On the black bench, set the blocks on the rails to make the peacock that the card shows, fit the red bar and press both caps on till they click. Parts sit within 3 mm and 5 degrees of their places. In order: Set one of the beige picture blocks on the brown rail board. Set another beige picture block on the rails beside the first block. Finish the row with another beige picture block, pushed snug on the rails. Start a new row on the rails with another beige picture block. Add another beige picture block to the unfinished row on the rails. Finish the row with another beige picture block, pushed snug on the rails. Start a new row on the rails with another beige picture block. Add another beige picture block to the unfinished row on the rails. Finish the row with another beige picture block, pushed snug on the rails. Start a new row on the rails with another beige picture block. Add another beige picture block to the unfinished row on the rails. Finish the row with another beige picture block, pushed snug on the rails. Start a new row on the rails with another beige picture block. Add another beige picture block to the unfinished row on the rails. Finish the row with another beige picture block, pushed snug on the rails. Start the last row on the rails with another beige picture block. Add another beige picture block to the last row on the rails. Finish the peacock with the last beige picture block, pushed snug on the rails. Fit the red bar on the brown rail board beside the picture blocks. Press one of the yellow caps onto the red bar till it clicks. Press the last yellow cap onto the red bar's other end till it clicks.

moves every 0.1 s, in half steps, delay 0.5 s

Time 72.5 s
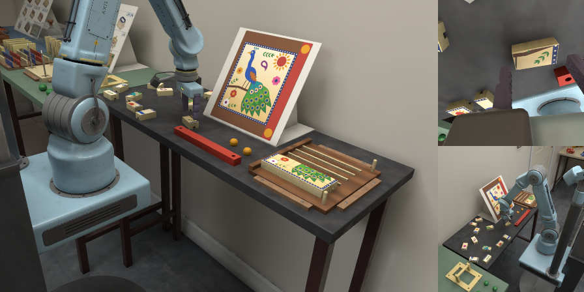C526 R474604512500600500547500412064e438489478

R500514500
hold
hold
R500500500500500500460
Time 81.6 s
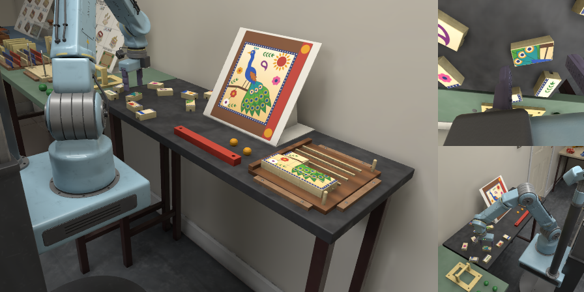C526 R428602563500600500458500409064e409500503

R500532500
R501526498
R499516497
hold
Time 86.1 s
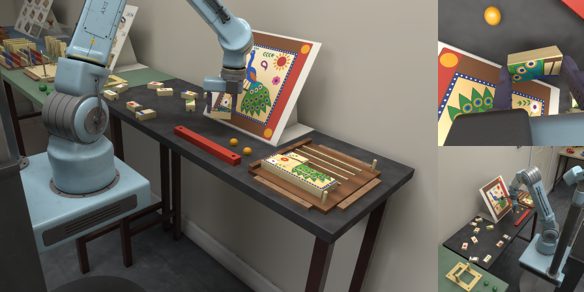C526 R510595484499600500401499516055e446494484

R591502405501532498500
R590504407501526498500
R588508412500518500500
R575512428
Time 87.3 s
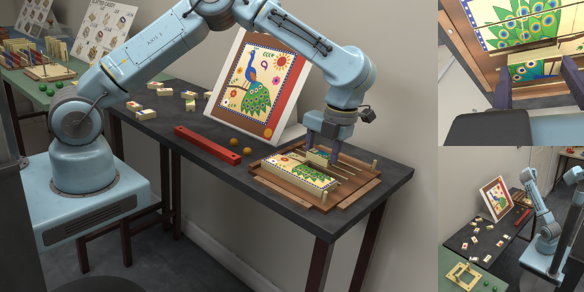C526 R563598429501600501432500573055e495523467

R499508502
R497518501500502500500
R498522499
R496518498
R498516499
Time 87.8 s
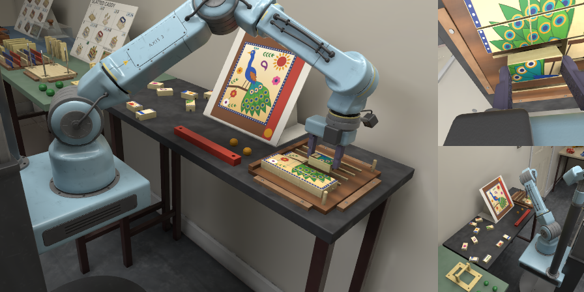C526 R564600428501600501432500573055e496524466

R499512502
R495508504
R491506509
R490504511
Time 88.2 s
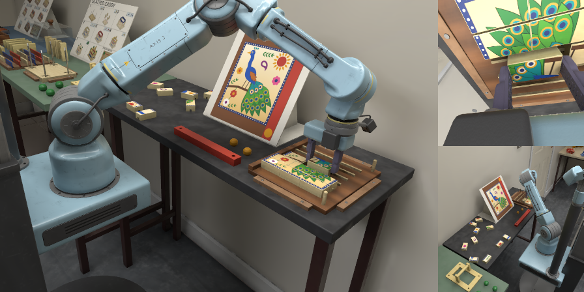C526 R563603428501600501432500574055e497525467

R490502511500500500510
R494500508500500500503
hold
R500500500
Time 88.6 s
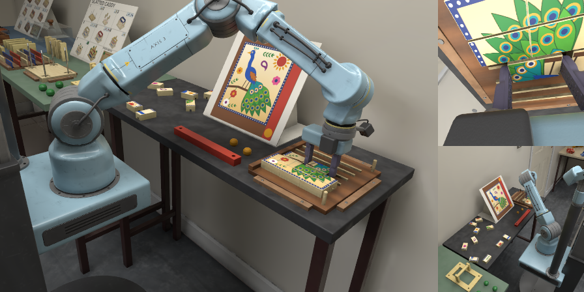C526 R562606429501600501432500574055e497526467

hold
hold
hold
hold
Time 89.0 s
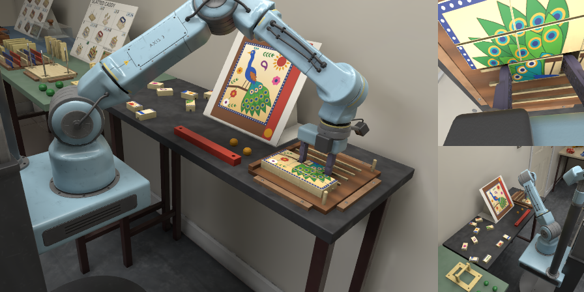C526 R561606431501600501432500574058e496524469

hold
R500484500
R495468504500498500500
R480462521500490500500
R462466543500478500506
R446474571500450500500
R434484590502424501500
R435492592501412503500
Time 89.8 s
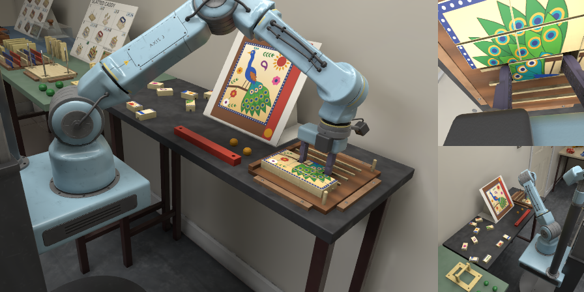C526 R561605431501600501432500574058e496524469

R440496591499406502500
R445498586499406502500
R443500585499404502500
R439500584499406502500
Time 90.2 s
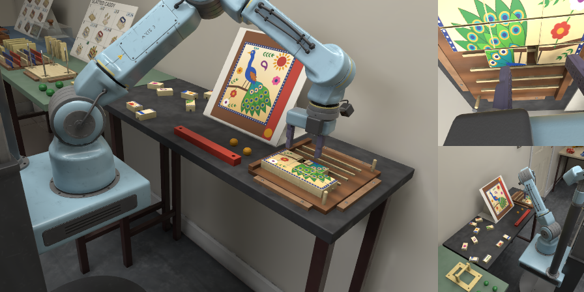C526 R553598440501600501419500558064e486515473

R438500581500408500500
R435500583500406500500
R431500582500406500500
R429500583499408502500
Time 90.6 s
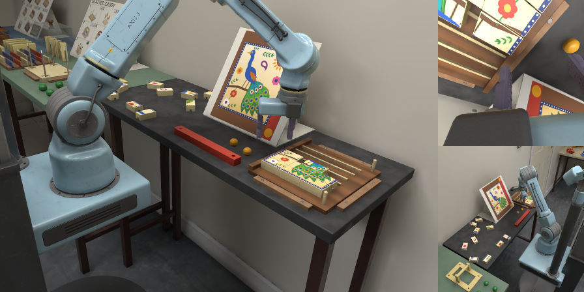C526 R540597459500600501400500494064e473504475

R420498587499406502500
R413498595500412500500
R411500600500424500500
R413500608500454500500
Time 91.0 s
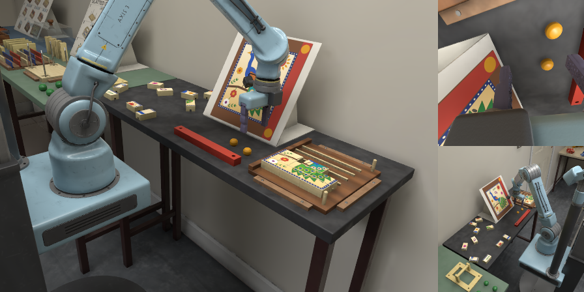C526 R526597477500600500428500430064e462497475

R420500612500484500500
R424500614
R428502614
R432506611
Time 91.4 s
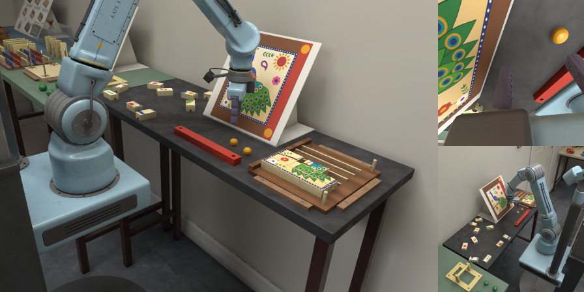C526 R509597495500600500489500401064e452493475

R435508609
R445512593502500501500
R455518578
R473524549
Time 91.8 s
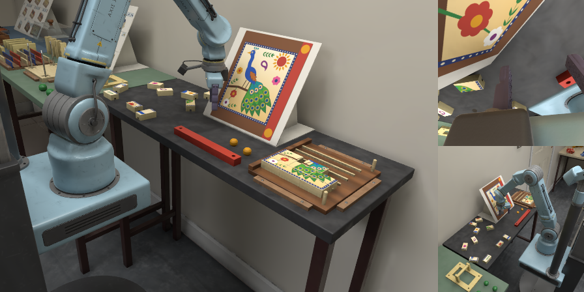C526 R492597519501600500510499401064e444492482

R487524525
R498516508
hold
hold
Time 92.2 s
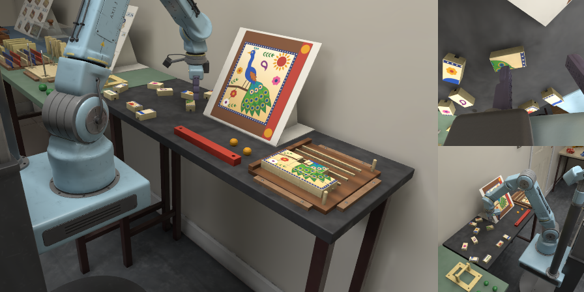C526 R478598542500600500510500400064e440496493

hold
hold
R500512500
R501526498
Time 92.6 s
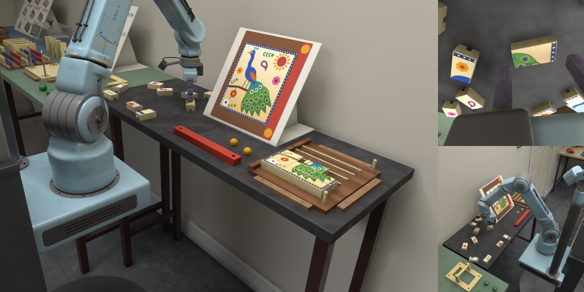C526 R474603549500600500510500400064e439499499

R501530498
R499526497
R498516499
hold
hold
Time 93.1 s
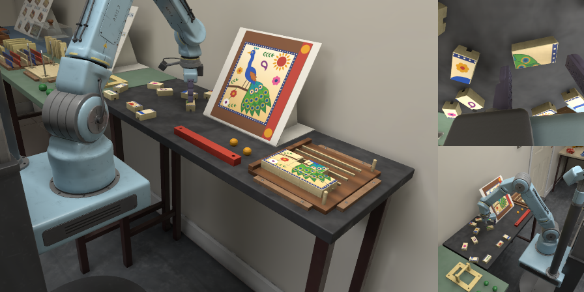C526 R474604549500600500510500400064e440500499

R500500500500500500460
R500500500500500500460
R500500500500500500460
R500500500500500500460
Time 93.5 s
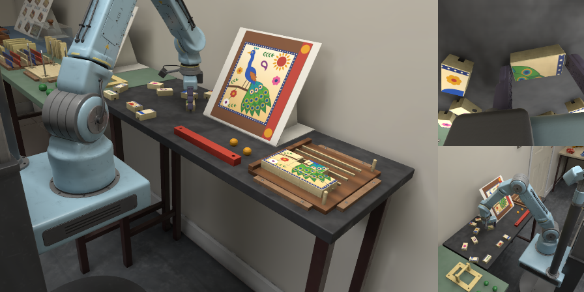C526 R474609549500600500510500400064e441502502

R500500500500500500490
R500500500500500500490
R500500500500500500490
hold
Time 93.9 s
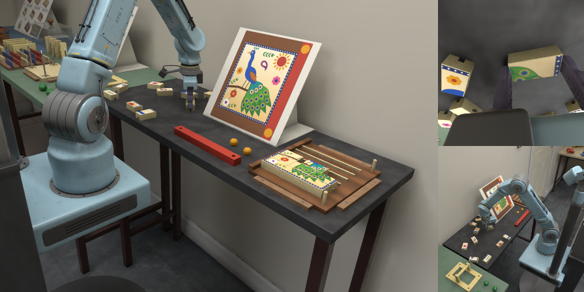C526 R474609549500600500510500400056e441502502

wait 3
R500484500
R501466498
R507450486
R515446467
R527450433500494500500
R540464408499490502500
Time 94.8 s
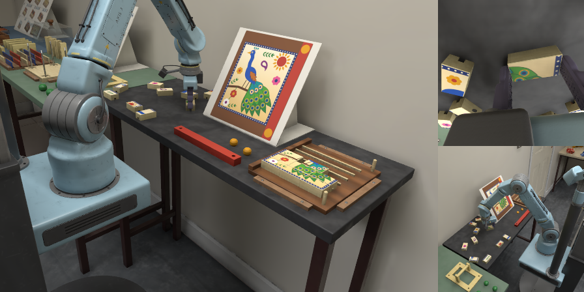C526 R474609549500600500510500400055e441502502

R552478390499488502500
R557490388500486500500
R561498390500484500500
R565500390498482499500
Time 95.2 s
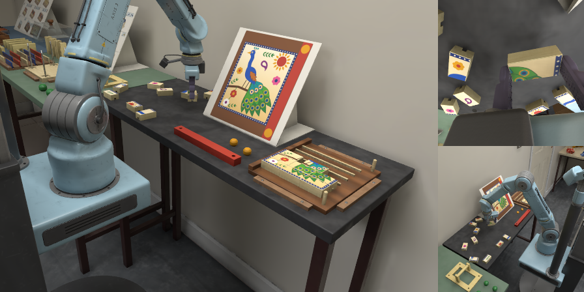C526 R476598544500600500510500401055e439497495

R566500392498480499500
R571500392498478499500
R572500395499478502500
R576500395499478502500
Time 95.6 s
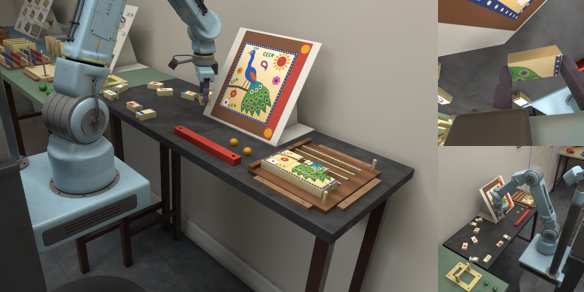C526 R487594520500600501520501402055e441491481

R578500396500478500500
R580500401499478497500
R581500404498478499500
R584500402500478500500
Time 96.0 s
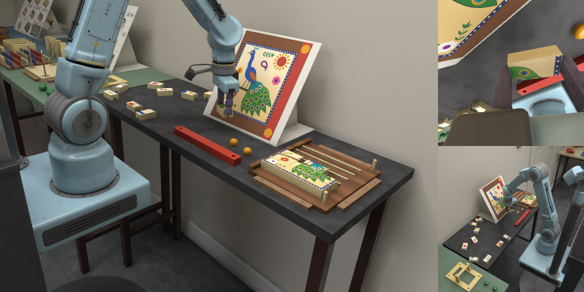C526 R502595497500600500535500406055e447490471

R585502400501480498500
R584502406501482498500e558528469
R586502407501484498500
R588502408501486498500
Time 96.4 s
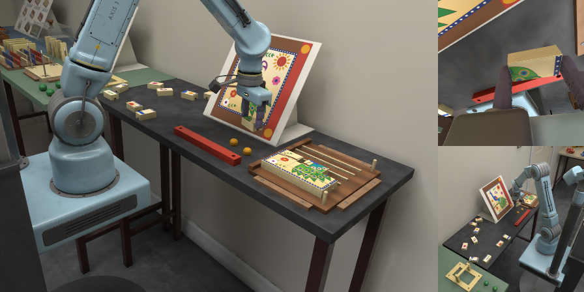C526 R519594476500600500550500413055e457492464

R589504406501490498500
R584506415500492500500
R574510426
R558514440
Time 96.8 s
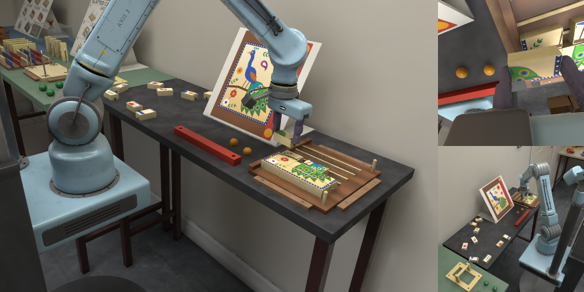C526 R537595455500600501562500422055e469497457

R534520464
R515520483
R505512494
hold
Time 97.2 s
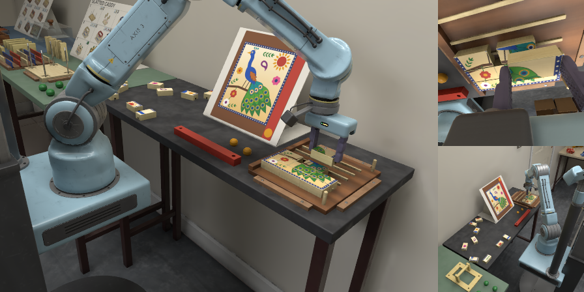C526 R556595435500600501568500427055e483507448

hold
hold
hold
R500510500
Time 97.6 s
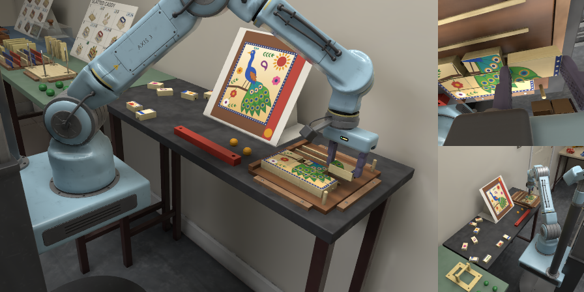C526 R563599428501600501568500427055e491514443

R500520500
R498522499
R498518499
R498516499
R500514500
R495508506
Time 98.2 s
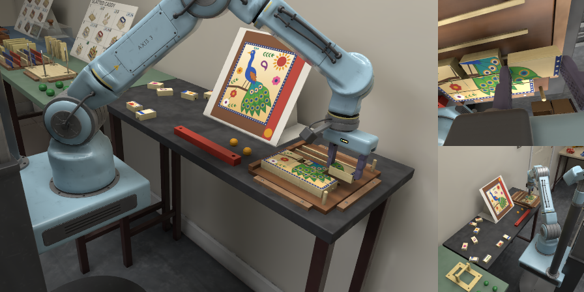C526 R563601428501600501568500427055e491515443

R489504512
R486504515
R489502512501500498510
R494502508500500500509
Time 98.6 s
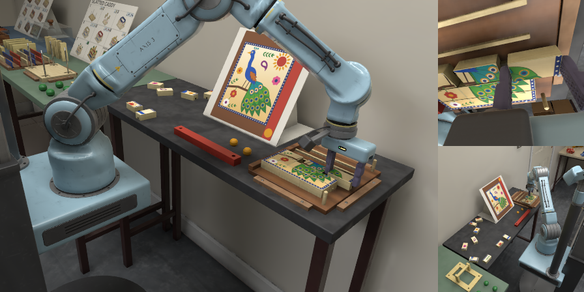C526 R563605428501600501568500427055e492516443

hold
hold
hold
hold
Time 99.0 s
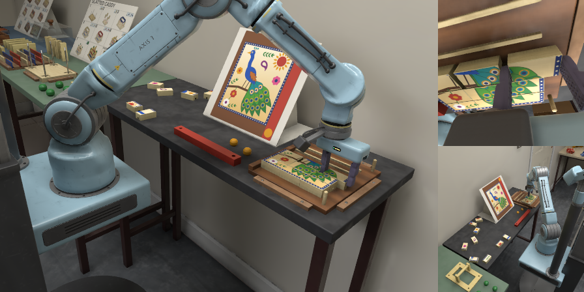C526 R560606430501600501568500427055e492515444

R500494500506500505500
R500490500514500512500
R501488498517500515500
R500486500519500516500
R495490504514500512500
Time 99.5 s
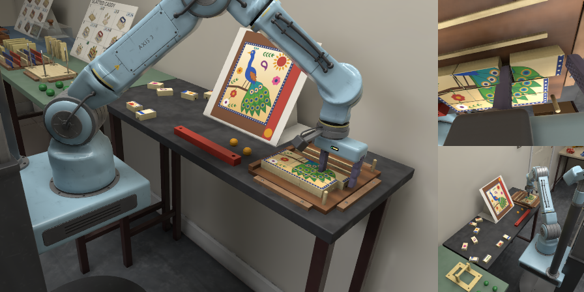C526 R560606431501600501568500427064e491514444

R488496510
R485498517501500503500
R485498517
R489500512
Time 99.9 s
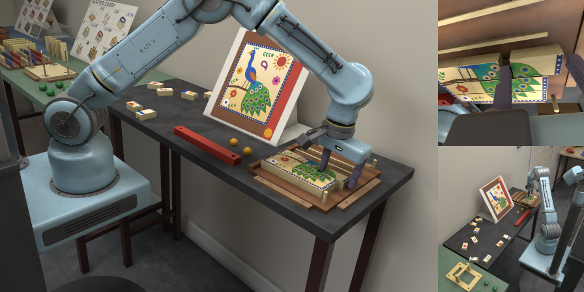C526 R560604431492599510568513428064e493516441

R492500507
hold
hold
hold
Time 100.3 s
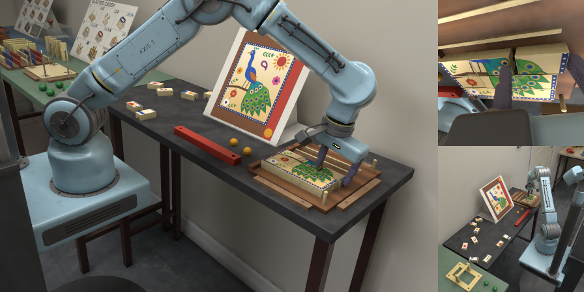C526 R557603434488598515567519428064e493517439

R503500499
R505498496
R504488497
R499476502
R486476520
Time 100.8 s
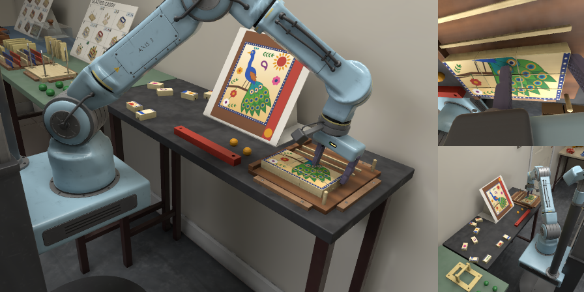C526 R556603435488598514567519428065e492515440

R470482541
R449486568500498500500
R434492585500496500500
R422496595498496499500
